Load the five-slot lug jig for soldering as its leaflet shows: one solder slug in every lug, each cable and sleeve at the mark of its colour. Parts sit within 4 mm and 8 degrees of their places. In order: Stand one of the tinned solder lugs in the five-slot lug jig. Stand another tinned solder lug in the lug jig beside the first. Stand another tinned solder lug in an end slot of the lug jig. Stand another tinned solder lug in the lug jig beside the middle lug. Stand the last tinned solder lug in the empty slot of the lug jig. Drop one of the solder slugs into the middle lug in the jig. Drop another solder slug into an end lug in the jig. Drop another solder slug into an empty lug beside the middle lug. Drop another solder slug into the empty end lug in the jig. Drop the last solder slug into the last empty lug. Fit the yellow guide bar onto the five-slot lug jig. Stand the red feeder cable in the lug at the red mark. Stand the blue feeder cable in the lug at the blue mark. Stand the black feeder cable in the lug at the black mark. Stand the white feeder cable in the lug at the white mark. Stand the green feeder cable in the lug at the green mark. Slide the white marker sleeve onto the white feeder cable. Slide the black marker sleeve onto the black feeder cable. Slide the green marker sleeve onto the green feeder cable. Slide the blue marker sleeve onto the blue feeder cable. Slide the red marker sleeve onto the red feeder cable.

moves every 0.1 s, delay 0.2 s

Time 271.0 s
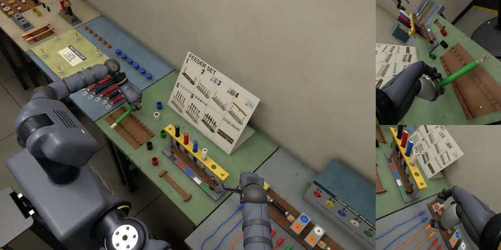C553 R551756366500600500520500598050t515514624i524579625m507579625r490540566l479539559e534698263 L437783487503599515427492568012t516467624i524441625m506441625r490460559l479460554e354731458

R506501494 L527467449509492508500r500499498l500499498
L529468449510492508500
L530469449510492506500
L532469450511493504500
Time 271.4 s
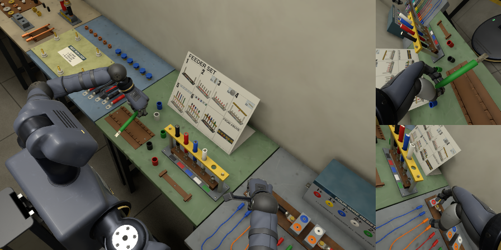C553 R555756362500600500520500598050t515514624i524579625m507579625r490540566l479539559e532699261 L449766464487595529422472556012t516467624i524440625m507441625r490458556l478458551e361730462

L533469451513494501500
L534469452514496498500
L535470452516498494500e569483504
L536471453518501490500e565462505
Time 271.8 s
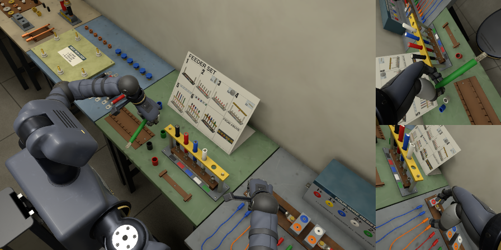C553 R555756362500600500520500598050t515514624i524579625m507579625r490540566l479539559e532699261 L463753443483587546418461543012t517467624i524440625m507441625r490458556l478458551e388732465

L536472455520503485500t500476491i497513495r500499500e562450501
L537473458521505482500e560450494
L536476461521507481500e557458485
L536478465520509480500e550473478
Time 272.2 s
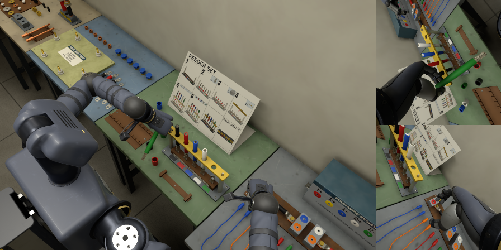C553 R555756362500600500520500598050t515514624i524579625m507579625r490540566l479539559e532699261 L477742427498574568413465535012t517467624i523440625m507441625r490458556l478458551e416714465

L536480468520510480500e544483475
L537481471520510479500e538486475
L539482473520510479500e534485474
Re500501501 L542483474519510479500e529492475
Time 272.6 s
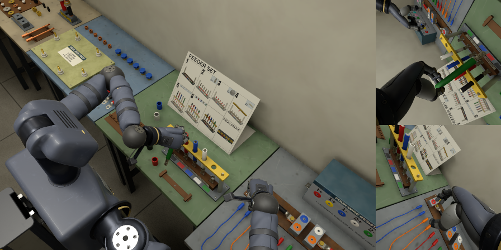C553 R555756362500600500520500598050t515514624i524579625m507579625r490540566l479539559e533699261 L494732413526546585410480538012t516467624i523440625m507441625r490457556l478458551e436704455

Re500501500 L545486477518509480500e525497476
L545490480517509482500
L539501486515507485500
L530511492512505489500e510512488
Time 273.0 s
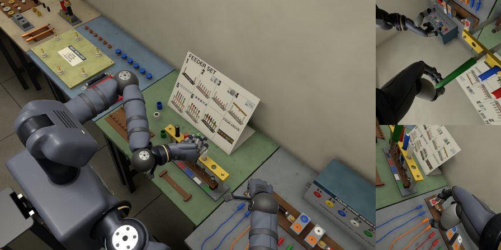C553 R555756362500600500520500598050t515514624i524579625m507579625r490540566l479539559e532699261 L514724402546510588412495546012t516467624i523440625m507441625r490457556l478458551e448701444

L517516497507503494500e502523496
L505517500e496527502
L500511502e496518502
hold
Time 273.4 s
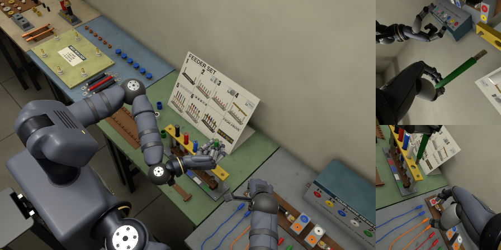C553 R555756362500600500520500598050t515514624i524579625m507579625r490540566l479539559e532699261 L525728399551490585414500552012t516467624i523440625m507441625r490457556l478458551e450709440

L500500500500501500500
hold
hold
L499499501
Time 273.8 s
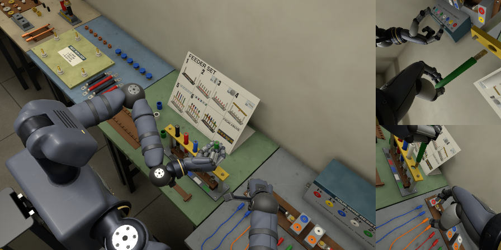C553 R555756362500600500520500598050t515514624i524579625m507579625r490540566l479539559e532699261 L525729399552490585415500552012t516467624i523440625m507441625r490457556l478458551e450711441

hold
L499499501
L498500501499499502500
L497502501499499503500
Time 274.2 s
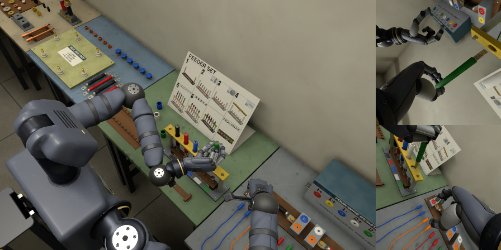C553 R555756362500600500520500598050t515514624i524579625m507579625r490540566l479539559e532699261 L525729399552490585415500552012t516467624i523440625m507441625r490457556l478458551e449711441

L498504501
L499506501500500501500
L499510501
L500513501
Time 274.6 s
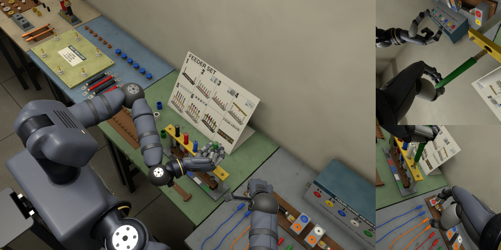C553 R555756362500600500520500598050t515514624i524579625m507579625r490540566l479539559e532699261 L524731399552492585414498552012t516467624i523440625m507441625r490457556l478458551e449711441

L500514500t500476491m499510496
L500513499
L500511499
L500509500
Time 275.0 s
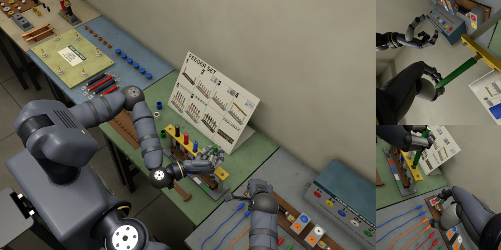C553 R555756362500600500520500598050t515514624i524579625m507579625r490540566l479539559e532699261 L524737400552493585414497552012t515467624i523440625m506441625r490457556l478458551e449715441

L499507500
L499505500
L500503500
L500502500
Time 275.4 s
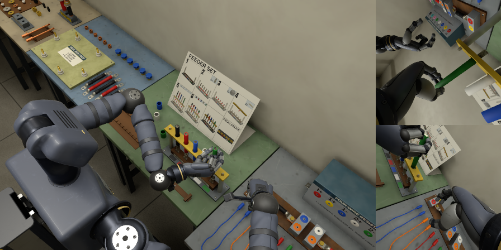C553 R555756362500600500520500598050t515514624i524579625m507579625r490540566l479539559e532699261 L524740399552492585414498552012t515467624i523440625m506441625r490457556l478458551e449717440

hold
hold
hold
hold
L500503500
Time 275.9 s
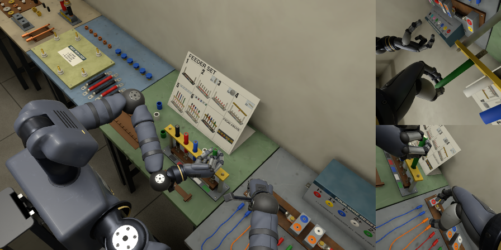C553 R555756362500600500520500598050t515514624i524579625m507579625r490540566l479539559e532699261 L524741399552493585414497552012t515467624i523440625m506440625r490457556l478458551e449717440

L500508500
L500513500
L500516500e495519498
L500518499e494520498
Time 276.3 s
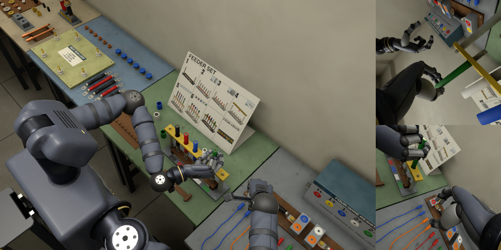C553 R555756362500600500520500598050t515514624i524579625m507579625r490540566l479539559e532699261 L524744400552492585414497552012t515467624i523440625m506440625r490457556l478458551e448719440

L500517500
L500514500
L500512500
L500510499
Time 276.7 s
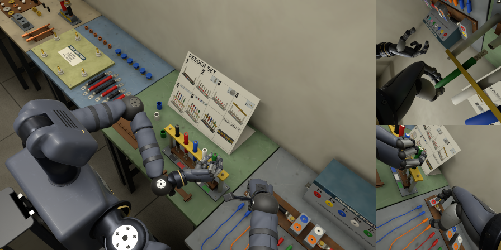C553 R555756362500600500520500598050t515514624i524579625m507579625r490540566l479539559e532698261 L525752399552492585414498552012t515467624i523440625m506440625r490457556l478458551e447726438

L500509500
L499508500
L499507500
hold
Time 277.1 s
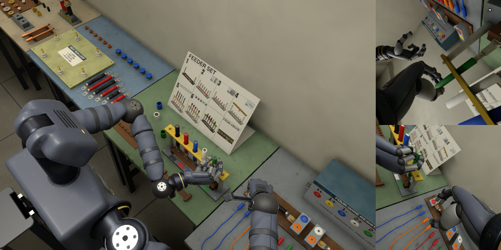C553 R555756362500600500520500598050t515514624i524579625m507579625r490540566l479539559e532699261 L525756399552492585414497552012t515467624i523440625m506440625r490457556l478458551e446729437

hold
hold
Lt500488496i500506498m500506498
Lt501500500i500501500m500501500
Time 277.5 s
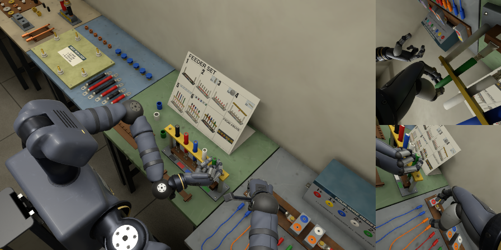C553 R555756362500600500520500598050t515514624i524579625m507579625r490540566l479539559e532699261 L525757399552493585414497552012t515467624i523440625m506440625r490457556l478458551e446729437

Lt500501500i500499500m500499500
Lt500502500i499497500m500497500
Lt499503500i499496500m500496500
Lt499507500i500493500m500492500r500501502l500501501
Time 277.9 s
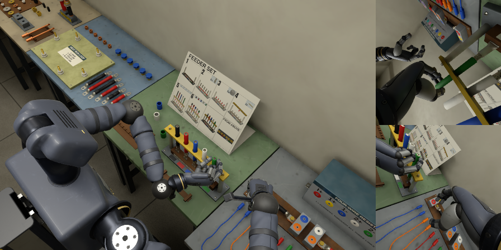C553 R555756362500600500520500598050t515514624i524579625m507579625r490540566l479539559e532698261 L525756399552493585414497552016t516469624i523438626m506439626r490457556l478458551e446729437

Lt500505500r500501504l500500503
Lt500503500l500501503
Lr500501506l501502506
Lm500500499r500501505
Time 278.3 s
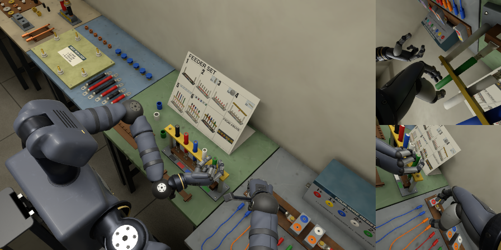C553 R555756362500600500520500598050t515514624i524579625m507579625r490540566l479539559e532698261 L525756399552492585414497552029t515475624i523431626m506431626r490458559l478459554e446729437

L498499496r500501505l500500503
L494495490r500500502l500500502e497510498
L488490484499500500500r500500502e494519495
L483485481497499500500e491525493
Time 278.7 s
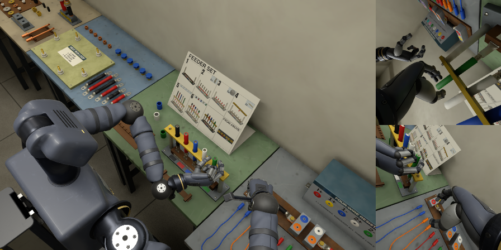C553 R555756362500600500520500598050t515514624i524579625m507579625r490540566l479539559e532699261 L524755397552493585415497552029t515475624i523431626m506431625r490460565l478460558e446731437

L483483491495498500500e486525497
L486484511492496500500e482516508
L489487527491495500500e483503517
L492490530490495500500
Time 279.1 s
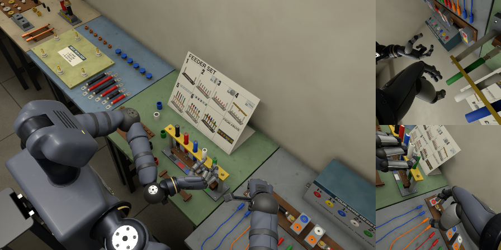C553 R555756362500600500520500598050t515514624i524579625m507579625r490540566l479539559e532699261 L517749395549500587413501549029t515475624i523431626m506431625r490459566l478461559e440740437

L492492531489495500500
L491493535488494500500
L489494541486493500500
L487495547483491500500e470496524
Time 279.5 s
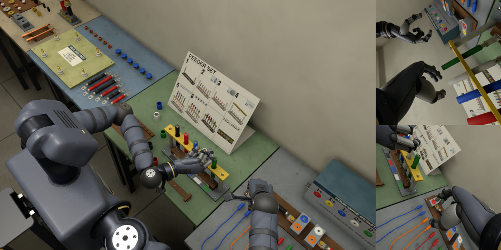C553 R555756362500600500520500598050t515514624i524579625m507579625r490540566l479539559e532699261 L512746411541517590409509540029t515475624i523431626m506431625r490459566l478461559e432739445

L485497551480490500500e467494524
L485498552479490500500
L483501551478489500500
L481503551478489500500
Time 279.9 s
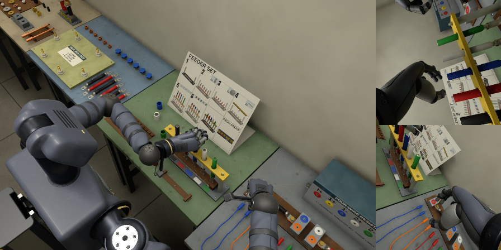C553 R555756362500600500520500598050t515514624i524579625m507579625r490540566l479539559e532699261 L506746430530540587405518525029t515475624i523431626m506431625r490459566l478461559e418738455

L479506552477489501500e459494517
L476509554476488501500e457491516
L473512554474487500500e454491512
L471516552474487500500
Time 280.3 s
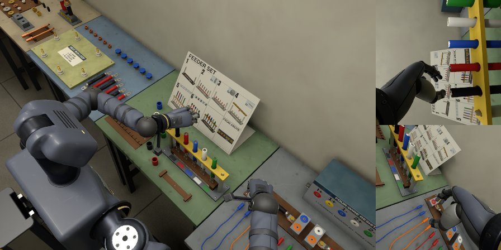C553 R555756362500600500520500598050t515514624i524579625m507579625r490540566l479539559e532699261 L497749452516568572402521501029t515475624i523431626m506431625r490459566l478461559e400735462

L469520550474488500500
L467525548475488500500
L465528545476488500500
L464532540477489501500
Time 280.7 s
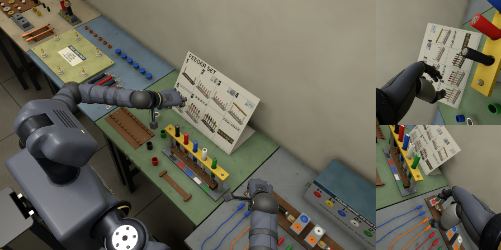C553 R555756362500600500520500598050t515514624i524579625m507579625r490540566l479539559e532699261 L483759473505591542405517475029t515475624i523431626m506431625r490459566l478461559e380732464

L465536534479490501500
L467538527482491500500
L473537520485493500500e480497496
L482534513488495500500e489500497
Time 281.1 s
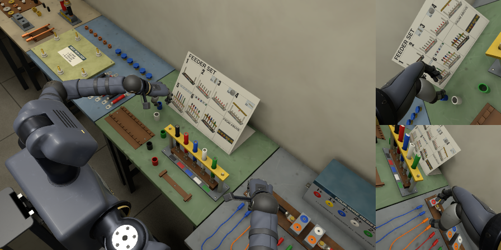C553 R555756362500600500520500598050t515514624i524579625m507579625r490540566l479539559e532699261 L467774486500599512410505457029t515475624i523431626m506431625r490459566l478461559e365730463

L490529507493497500500e496504497
L496523501497498500500
L499515499
hold
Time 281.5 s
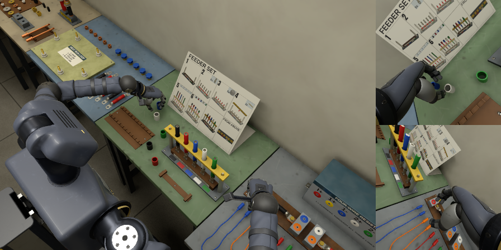C553 R555756362500600500520500598050t515514624i524579625m507579625r490540566l479539559e532699261 L462787490500600500412500452029t515475624i523431626m506431625r490459566l478461559e362731461

L500501500
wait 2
L500501500t500506500i501494500m500494500
L500503500
L500506500
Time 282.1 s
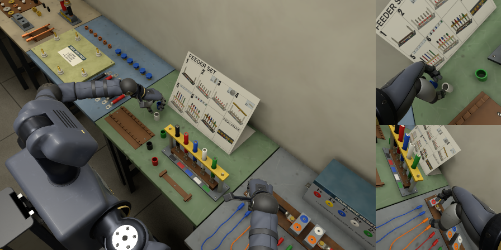C553 R555756362500600500520500598050t515514624i524579625m507579625r490540566l479539559e532699261 L462789490500600500412500452029t515475624i523431626m506431625r490459566l478461559e363732461

L500508500
L500511500
L500514500
L500514500
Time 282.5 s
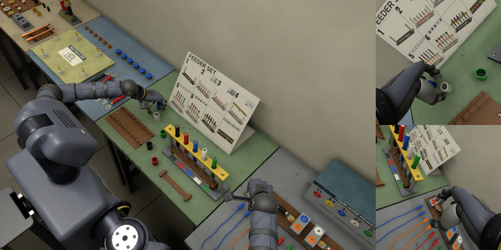C553 R555756362500600500520500598050t515514624i524579625m507579625r490540566l479539559e532699261 L462792490500600500412500452041t515481624i524425626m506425625r490459566l478461559e363733461

L500512500
L499509500
L499506500
L500503500
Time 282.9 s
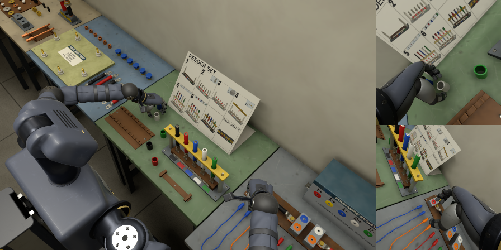C553 R555756362500600500520500598050t515514624i524579625m507579625r490540566l479539559e532699261 L462797490500600500412500452041t515481624i524425626m506425625r490459566l478461559e364736460

hold
hold
hold
Lt500495500i500506500m500504500
